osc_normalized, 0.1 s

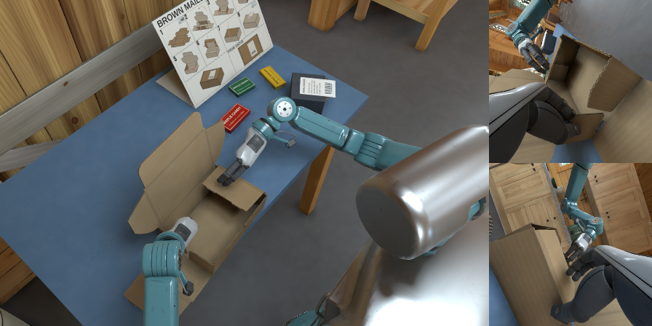R 543 -59 911, 34 51 -79, -31 85 42, 55, tips 15 12 124, 22 81 125, 4 82 125. L 526 159 887, 43 7 -90, -15 99 0, 0, tips 15 -40 124, 21 -52 125, 4 -52 125. Base. Camera 151 387 1823, 35 -45 -82, -77 -64 3

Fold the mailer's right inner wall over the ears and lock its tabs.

[-0.002, 0.004, -0.003, -0.017, -0.011, -0.003, -0.14, 0.000, 0.000, 0.000, 0.000, 0.000, 0.000, 0.000, 0.000, 0.000, -0.024, -0.003, -0.010, 0.006, -0.055, 0.010, 1.00, 0.000, 0.000, 0.000, 0.000, 0.000, 0.000, 0.000, 0.000, 0.000, 0.000, 0.000, 0.000]
